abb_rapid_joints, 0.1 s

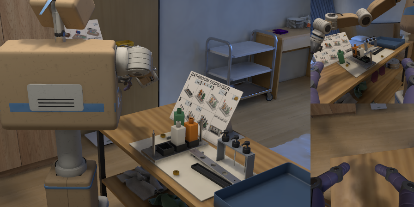R joints 57 6 -29 46 -43 -46 133, 652 -139 1025, 56 25 -79, 41 -91 0, 41, tips 0 -29 146, 0 29 146. L joints 44 49 -45 86 -63 52 114, 364 154 1161, -13 -99 -7, -99 14 -7, 126, tips 0 75 146, 0 -74 147. Torso joints 651. Base. Camera -1429 -368 1784, 93 2 -37, 2 -100 0
T_ROB_R: MoveAbsJ [57.3,6.1,-29.2,45.6,-43.0,-45.9,133.1], vmax, fine, tool0;
T_ROB_R: g_MoveTo 41.3;
T_ROB_R: Set_thumb [0.0,-29.0,146.1];
T_ROB_R: Set_index [0.0,28.9,146.5];
T_ROB_L: MoveAbsJ [44.2,48.7,-44.7,85.7,-63.2,52.5,113.8], vmax, fine, tool0;
T_ROB_L: g_MoveTo 126.1;
T_ROB_L: Set_thumb [0.0,74.6,146.0];
T_ROB_L: Set_index [0.0,-74.1,146.5];
Set_torso [651.3];
Set_base [0.0,0.0,0.0];

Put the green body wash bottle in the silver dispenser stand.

T_ROB_R: MoveAbsJ [56.1,8.0,-26.7,51.3,-47.8,-49.1,136.3], vmax, fine, tool0;
T_ROB_R: g_MoveTo 41.4;
T_ROB_R: Set_index [0.0,29.0,146.5];
